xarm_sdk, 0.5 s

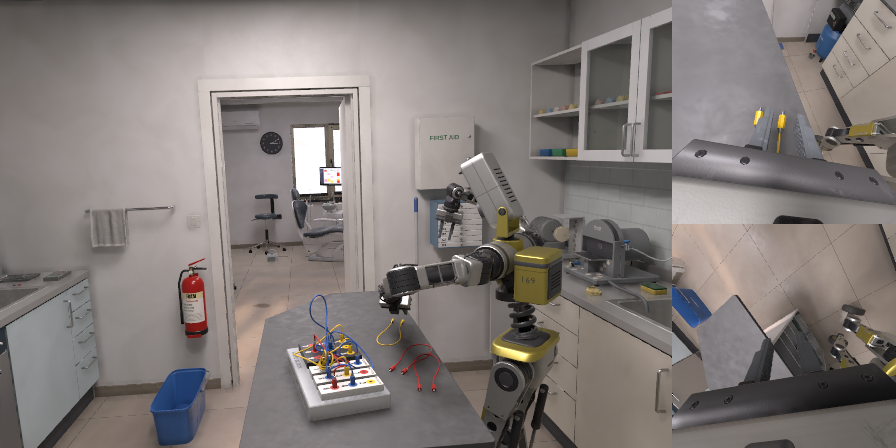R 419 -222 289, 24 0 -97, -88 -42 -22, 32. L 392 166 57, 27 -72 -64, -93 -36 1, 29. Base. Camera -643 1641 679, 67 -73 -15, -74 -67 -4
right.set_servo_cartesian([418.9, -221.6, 288.5, -167.2, -5.9, -65.6])
right.set_gripper_position(244)
left.set_servo_cartesian([392.1, 166.0, 57.3, 179.4, -49.8, -68.6])
left.set_gripper_position(226)
base.move(0.0, 0.0, 0.0)

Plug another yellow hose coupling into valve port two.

right.set_servo_cartesian([418.7, -221.4, 288.7, -167.2, -5.9, -65.6])
left.set_servo_cartesian([392.0, 159.9, 41.9, 179.9, -49.8, -69.2])
base.move(-0.1, 0.0, 0.0)
